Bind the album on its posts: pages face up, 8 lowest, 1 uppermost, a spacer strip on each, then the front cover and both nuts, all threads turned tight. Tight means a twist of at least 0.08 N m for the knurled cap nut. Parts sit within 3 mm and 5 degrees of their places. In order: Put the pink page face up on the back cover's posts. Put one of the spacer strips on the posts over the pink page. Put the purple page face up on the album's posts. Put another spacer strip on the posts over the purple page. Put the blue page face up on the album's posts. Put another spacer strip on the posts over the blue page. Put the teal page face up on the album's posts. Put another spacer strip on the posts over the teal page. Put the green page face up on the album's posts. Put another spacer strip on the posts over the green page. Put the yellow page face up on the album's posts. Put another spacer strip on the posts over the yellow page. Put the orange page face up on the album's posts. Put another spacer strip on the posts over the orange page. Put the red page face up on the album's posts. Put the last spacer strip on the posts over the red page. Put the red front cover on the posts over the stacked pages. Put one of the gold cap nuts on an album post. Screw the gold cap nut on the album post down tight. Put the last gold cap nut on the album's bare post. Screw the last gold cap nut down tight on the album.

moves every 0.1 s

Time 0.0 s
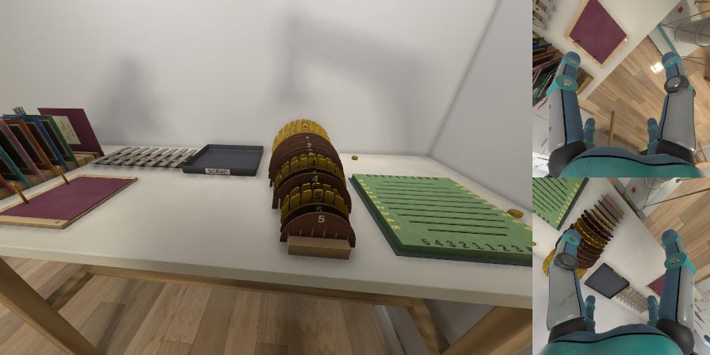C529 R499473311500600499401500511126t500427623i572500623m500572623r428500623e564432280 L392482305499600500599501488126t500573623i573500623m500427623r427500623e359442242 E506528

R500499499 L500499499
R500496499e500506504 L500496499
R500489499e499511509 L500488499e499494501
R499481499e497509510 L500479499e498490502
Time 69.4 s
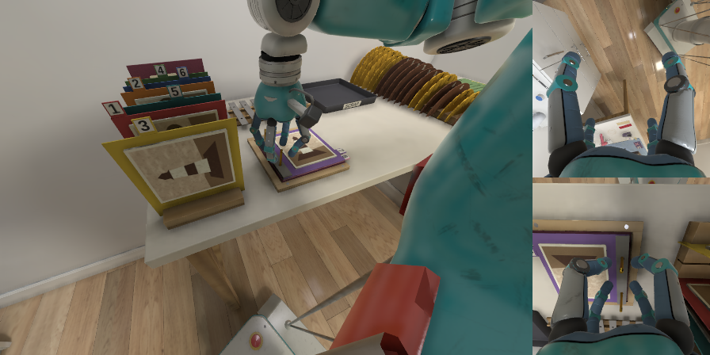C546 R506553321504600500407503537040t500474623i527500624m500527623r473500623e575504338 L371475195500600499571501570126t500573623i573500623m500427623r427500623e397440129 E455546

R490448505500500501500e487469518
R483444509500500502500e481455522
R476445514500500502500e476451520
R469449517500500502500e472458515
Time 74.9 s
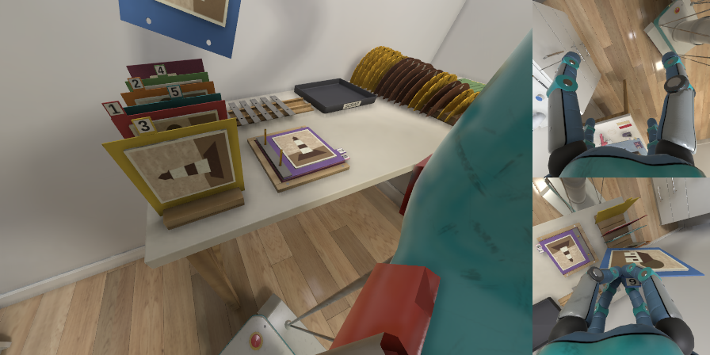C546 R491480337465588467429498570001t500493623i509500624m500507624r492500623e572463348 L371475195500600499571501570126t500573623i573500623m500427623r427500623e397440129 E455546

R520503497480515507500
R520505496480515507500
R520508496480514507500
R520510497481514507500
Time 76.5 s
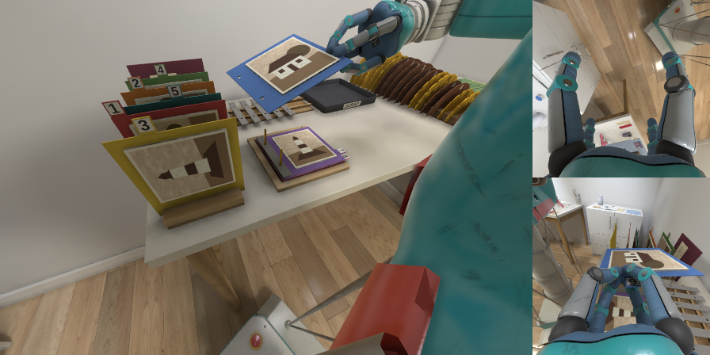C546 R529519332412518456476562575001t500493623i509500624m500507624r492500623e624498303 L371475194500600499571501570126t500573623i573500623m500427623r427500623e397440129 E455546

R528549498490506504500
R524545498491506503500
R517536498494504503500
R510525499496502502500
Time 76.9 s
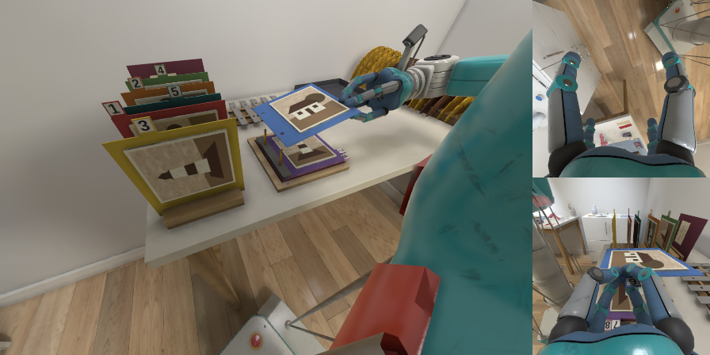C546 R538536332408509461478569569001t500493623i509500624m500507624r492500623e623509293 L371475195500600499571501570126t500573623i573500623m500427623r427500623e397440129 E455546

R505512500
hold
hold
hold
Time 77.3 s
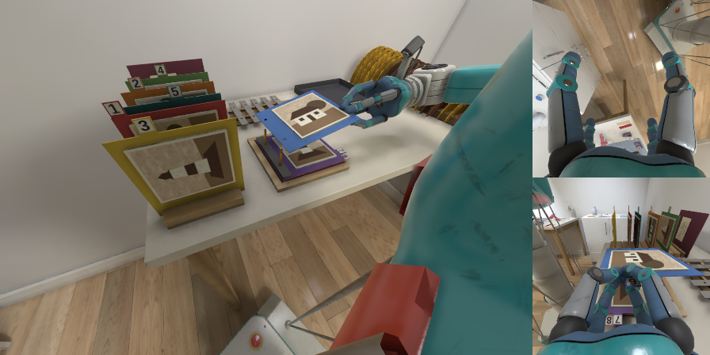C546 R539539332408508462478570568001t500493623i509500624m500507624r492500623e622510293 L371475195500600499571501570126t500573623i573500623m500427623r427500623e397440129 E455546

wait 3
R500498500
hold
hold
R500499500
R500500500500501500500
R500506500499502502500
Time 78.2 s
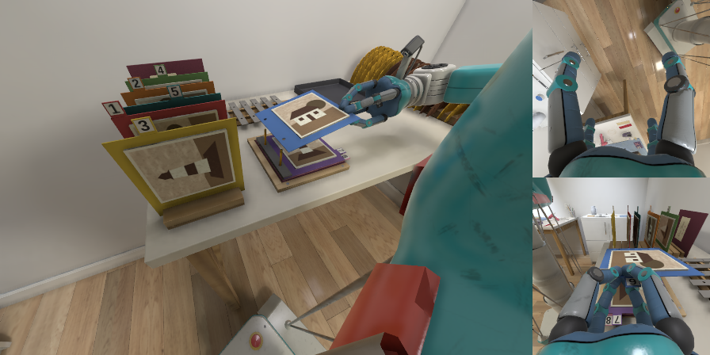C546 R539539332408508462478570568001t500493623i509500624m500507624r492500623e622510293 L371475195500600499571501570126t500573623i573500623m500427623r427500623e397440129 E455546

R500513499499503504500
R500515498499502504500
R501513499499502502500
R500508500
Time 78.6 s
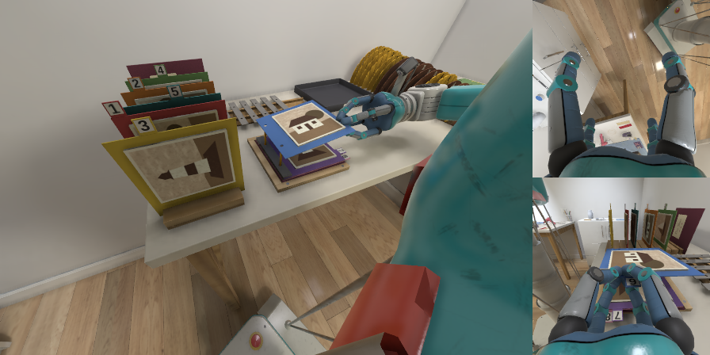C546 R539546332406503466478570568001t500493623i509500624m500507624r492500623e619515290 L371475195500600499571501570126t500573623i573500623m500427623r427500623e397440129 E455546

R500504499
R500503500
R501503500
R500502500
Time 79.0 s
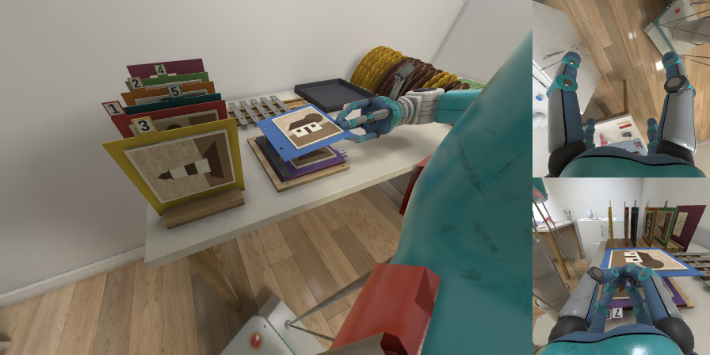C546 R539547332406503466478570568001t500493623i509500624m500507624r492500623e618516290 L371475195500600499571501570126t500573623i573500623m500427623r427500623e397440129 E455546

R500502500
R501502500
R501502500
hold
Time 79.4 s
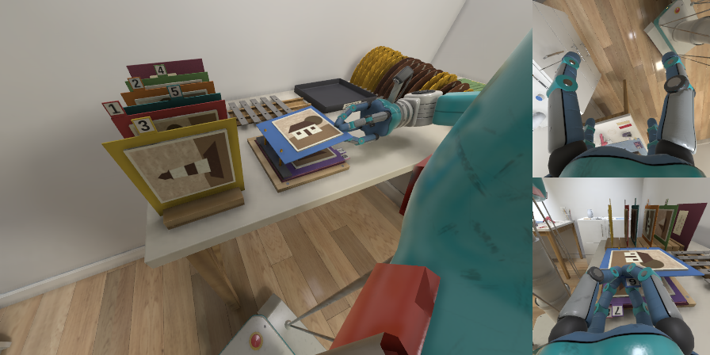C546 R539549332406503466478570568001t500493623i509500624m500507624r492500623e618517290 L371475195500600499571501570126t500573623i573500623m500427623r427500623e397440129 E455546

R500499499
R500499499
R499500499
hold
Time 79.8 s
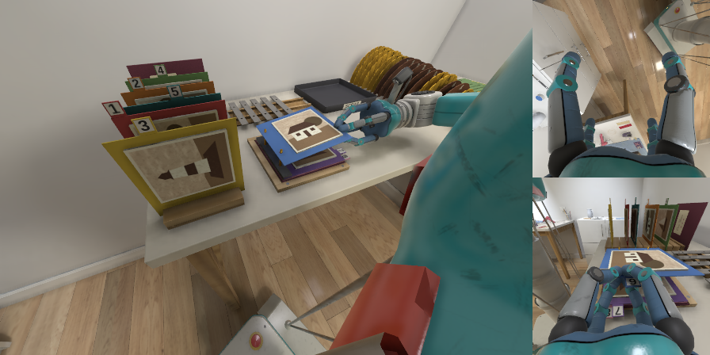C546 R539549332406503466478570568001t500493623i509500624m500507624r492500623e618517290 L371475195500600499571501570126t500573623i573500623m500427623r427500623e397440129 E455546

R500499501
hold
hold
R501500500
R501502499
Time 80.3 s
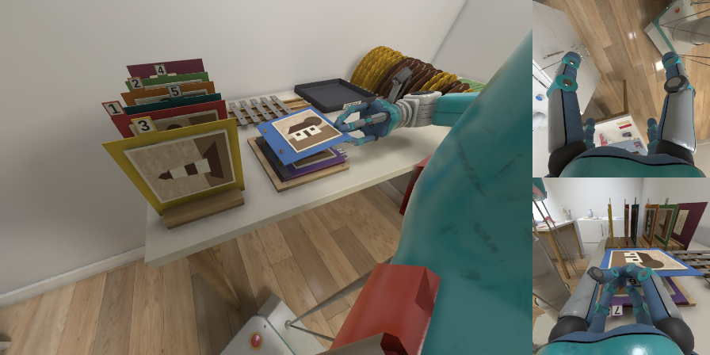C546 R539549332406503466478570568001t500493623i509500624m500507624r492500623e617517291 L371475195500600499571501570126t500573623i573500623m500427623r427500623e397440129 E455546

R500501499
hold
hold
R500503500501500499500
R499507500502500497500
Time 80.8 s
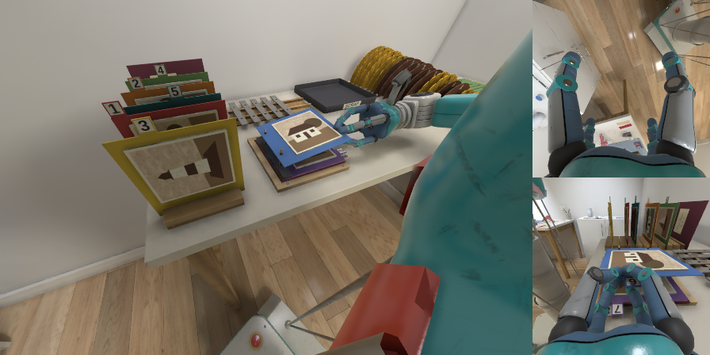C546 R539550332406504466478570568001t500493623i509500624m500507624r492500623e617517290 L371475195500600499571501570126t500573623i573500623m500427623r427500623e397440129 E455546

R499508500501500496500
R500507500501500496500
R500504499
hold
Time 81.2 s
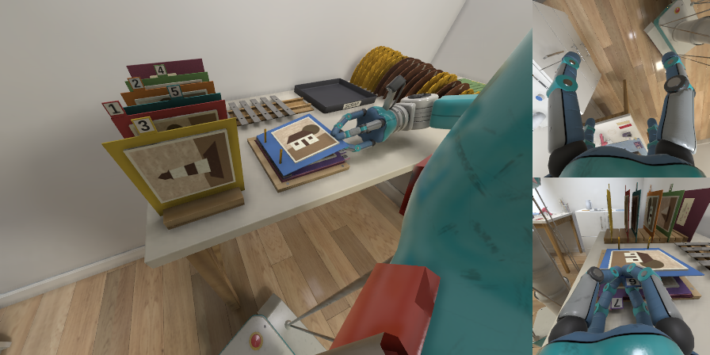C546 R539554332406509466482570569001t500493623i509500624m500507624r492500623e617517291 L371475195500600499571501570126t500573623i573500623m500427623r427500623e397440129 E455546

hold
hold
R500498500501500499500t500525478i462500462m500463462r534500466
R500498500501500498500t500509491i480500483m500481483r517500485
R499499500501500498500t500489499i507500497m500508497r491500498
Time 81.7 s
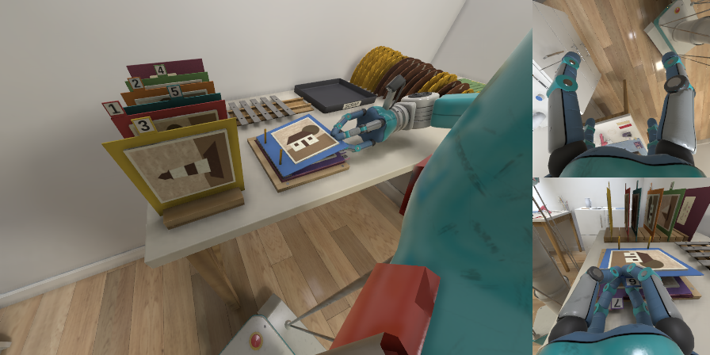C546 R539554332407511466483570570002t500492622i509500624m500508623r492500622e617517291 L371475195500600499571501570126t500573623i573500623m500427623r427500623e397440129 E455546

R499499499501499498500t500481501i518500499m500519500r481500501
Rt500479502i520500500m500521501r479500502
Rt500487502i516500502r484500503
Rt500496501i506500501m500507501r494500501
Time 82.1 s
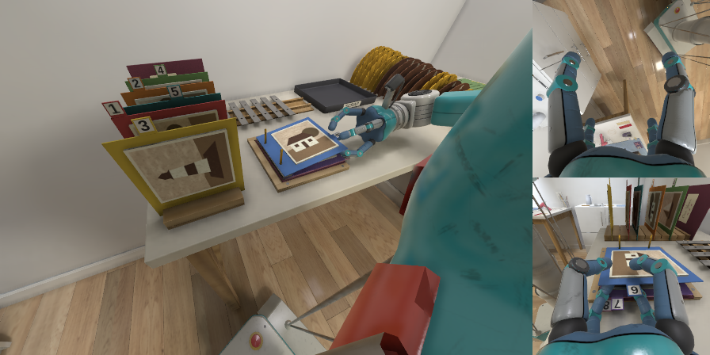C546 R538554331407513465484569570040t500473623i526500622m500526623r474500623e618516291 L371475195500600499571501570126t500573623i573500623m500427623r427500623e397440129 E455546

Rm500501501
Rt500502500i499500500r501500500
R502499501i499500500m500499500
R510497504502501496500e508489503
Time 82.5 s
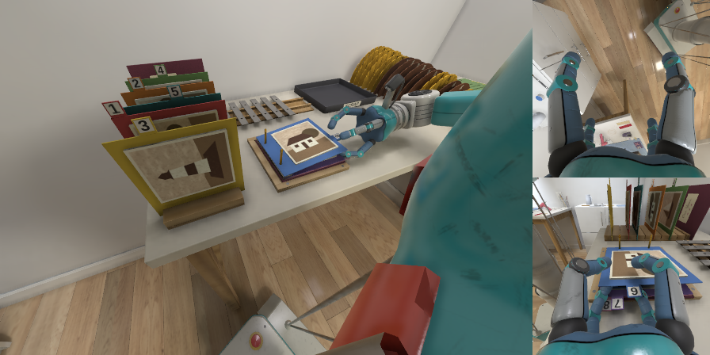C546 R539554332407513465484569570041t500473623i527500623m500527624r473500623e618516291 L371475195500600499571501570126t500573623i573500623m500427623r427500623e397440129 E455546

R519495509504501491500
R524491513507499486500
R524488516510496483500
R517485522514491484500
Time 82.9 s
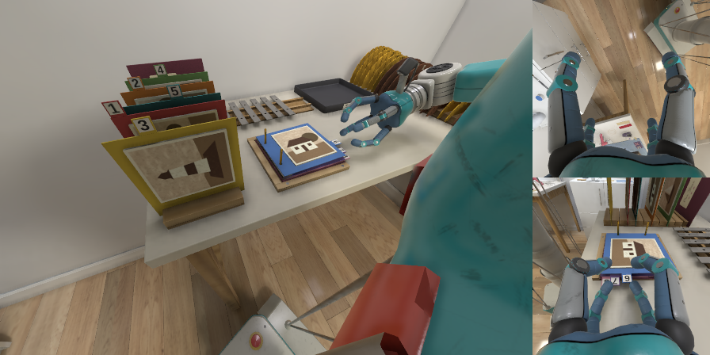C546 R548551337412534466495564577040t500474623i527500623m500527623r473500623e624504295 L371475195500600499571501570126t500573623i573500623m500427623r427500623e397440129 E455546

R508483527516485487500
R501484529516482491500
R497486529516481493500
R492487528516480493500
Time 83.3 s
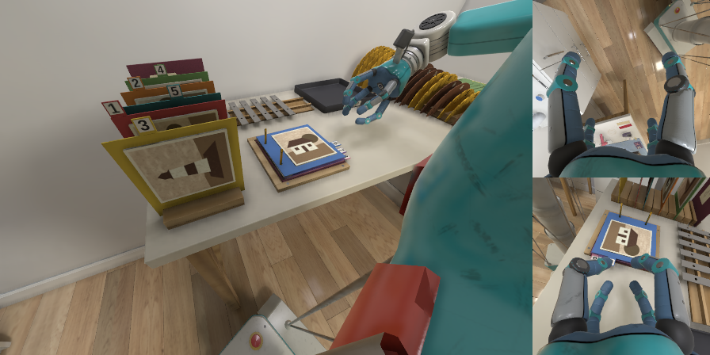C546 R550545349429556458483545588040t500474623i527500623m500527623r473500623e621495310 L371475195500600499571501570126t500573623i573500623m500427623r427500623e397440129 E455546

R487487527516481492500
R482489527516481492500
R480490526517481493500
R478491525517481493500
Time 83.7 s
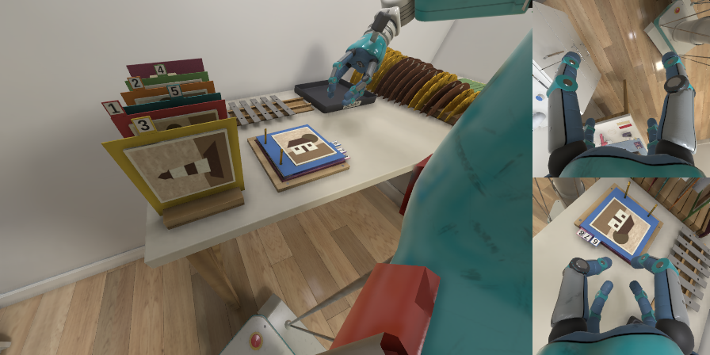C546 R543541361450574456460525588040t500474623i527500623m500527623r473500623e610490325 L371475195500600499571501570126t500573623i573500623m500427623r427500623e397440129 E455546

R476492524516481493500
R475494524516481493500
R474496523517481493500
R474499522517481493500
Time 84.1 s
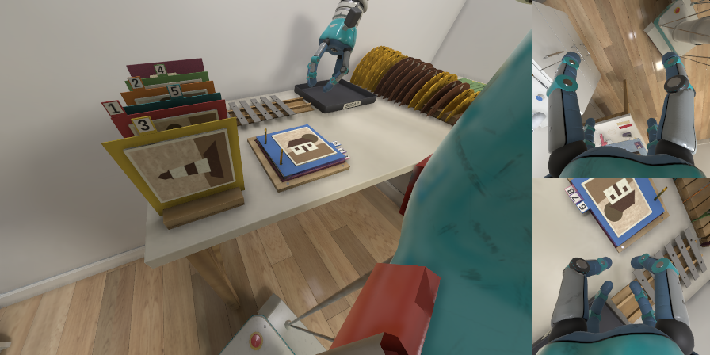C546 R533540371471589465438510578040t500474623i527500623m500527623r473500623e596489335 L371475195500600499571501570126t500573623i573500623m500427623r427500623e397440129 E455546

R476502521517481493500
R476506520516481493500
R477510519516481493500
R478514517516481493500
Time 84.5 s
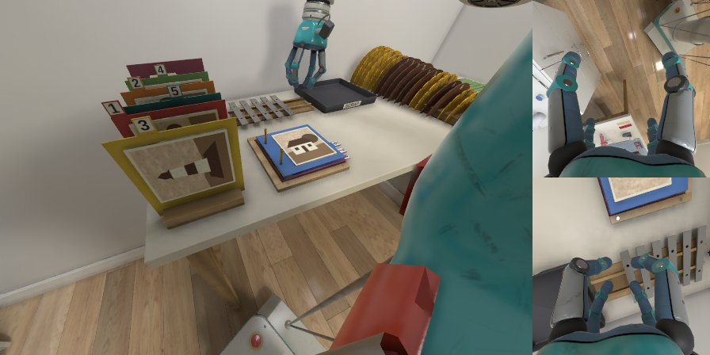C546 R523543381489598482418501558040t500474623i527500623m500527623r473500623e582490342 L371475195500600499571501570126t500573623i573500623m500427623r427500623e397440129 E455546

R481518515515482493500
R486519512511487495500
R491517507507491497500
R496510503504496499500
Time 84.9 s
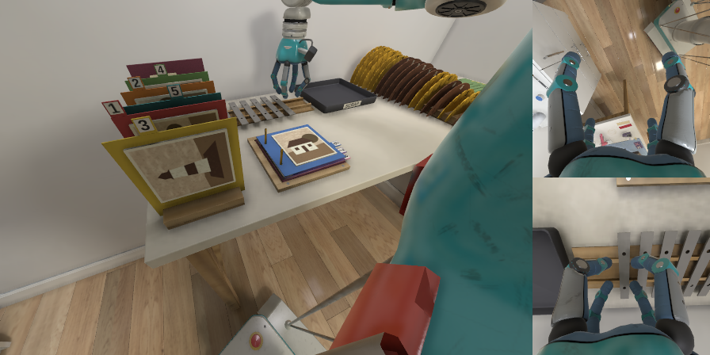C546 R516551387499600497408500539040t500474623i527500623m500527623r473500623e573494343 L371475195500600499571501570126t500573623i573500623m500427623r427500623e397440129 E455546

R499503500502499500500
R500499500
hold
R500499499
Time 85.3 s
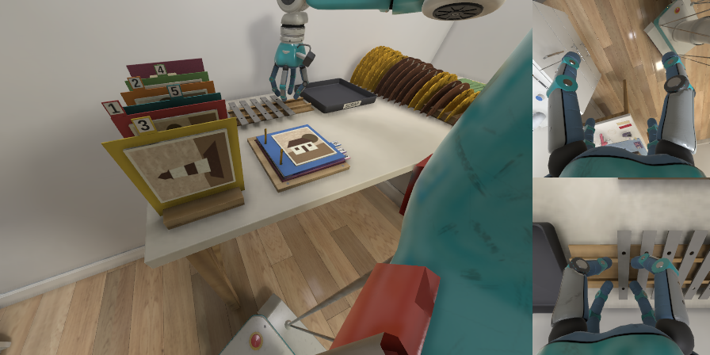C546 R516552387499600499408500538040t500474623i527500623m500527623r473500623e573494343 L371475195500600499571501570126t500573623i573500623m500427623r427500623e397440129 E455546

R499504499
R499510499
R499512499
R500511499
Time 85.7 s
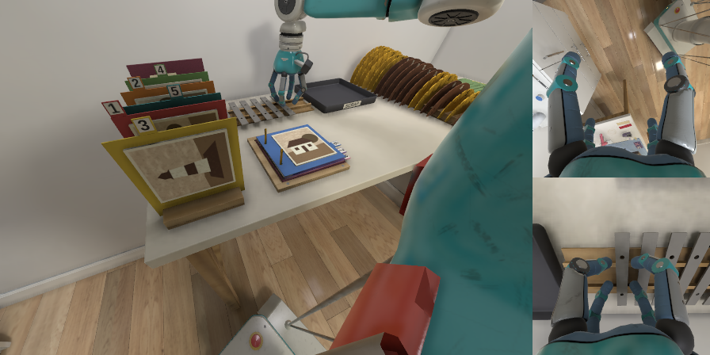C546 R515556387499600499408500538040t500474623i527500623m500527623r473500623e572496343 L371475195500600499571501570126t500573623i573500623m500427623r427500623e397440129 E455546

R500509499
R500507499
R500505499
R500504499
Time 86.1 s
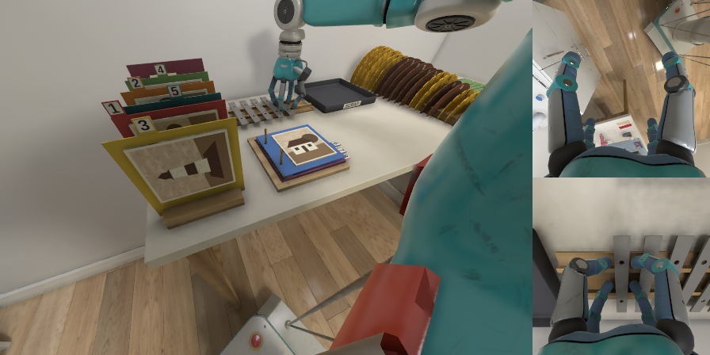C546 R515560387499600499408500538040t500474623i527500623m500527623r473500623e571498342 L371475195500600499571501570126t500573623i573500623m500427623r427500623e397440129 E455546

R500503499
R500501500
hold
hold
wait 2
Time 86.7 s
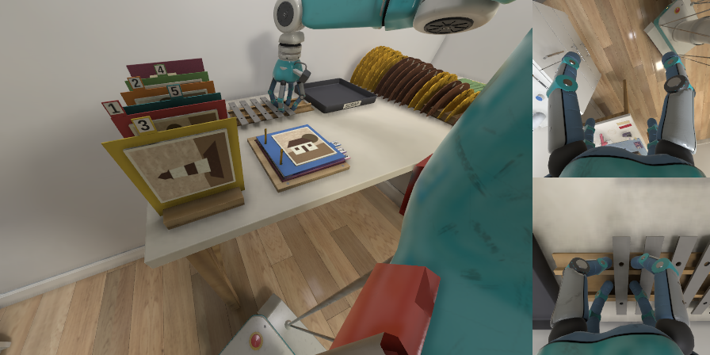C546 R515561387499600499408500538040t500474623i527500623m500527623r473500623e571498342 L371475195500600499571501570126t500573623i573500623m500427623r427500623e397440129 E455546

hold
R501499499
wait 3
Rt500505500i496500500m500495500r505500500
hold
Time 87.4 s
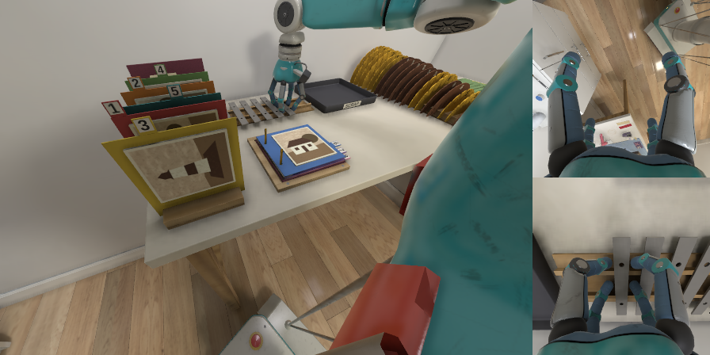C546 R515561387499600499408500538038t500475623i526500623m500526623r474500623e571498342 L371475195500600499571501570126t500573623i573500623m500427623r427500623e397440129 E455546

Rt500505500i496500500m500495500r505500500
Ri496500500m500496500r504500500
Rt500503498i496500498m500495498r505500498
Rt500504498i494500497m500493497r506500497
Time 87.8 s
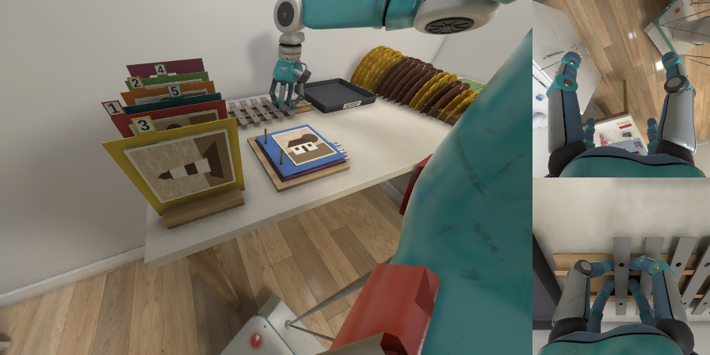C546 R515561387499600499408500539031t500479624i523500623m500522624r478500623e571498342 L371475195500600499571501570126t500573623i573500623m500427623r427500623e397440129 E455546

Rt500504498
Ri495500499m500495498
Ri496500499
hold
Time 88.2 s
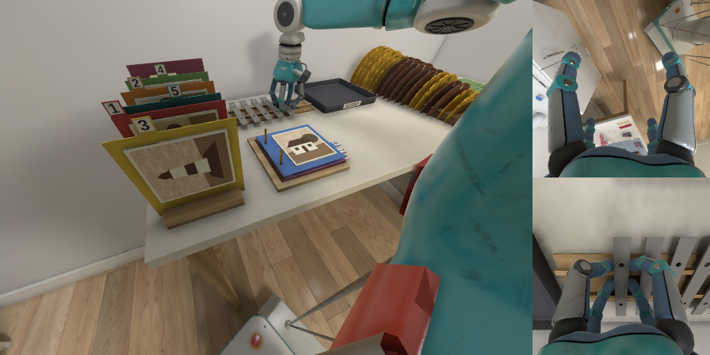C546 R515561387499600499408500539029t500479623i522500622m500521623r479500622e571498342 L371475195500600499571501570126t500573623i573500623m500427623r427500623e397440129 E455546

hold
R500490499
R499480497
R497470487499500499500
